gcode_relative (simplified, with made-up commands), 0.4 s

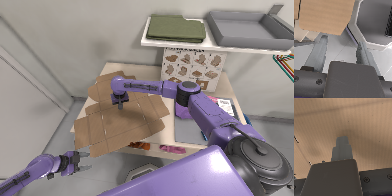R 546 4 833, 0 14 -99, 4 -99 -14, 0. L 314 246 762, 2 -51 -86, -100 -4 0, 55. Base. Head -20 54. Camera 119 -25 1470, 55 -20 -81, -34 -94 0

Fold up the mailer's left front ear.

T1 G91 G1 X-6.6 Y19.1 Z-30.2 A0.6 B0.1 C0.2 S0.0
T2 G91 G1 X0.8 Y-15.9 Z-0.8 A-8.5 B-0.3 C-0.3 S55.0
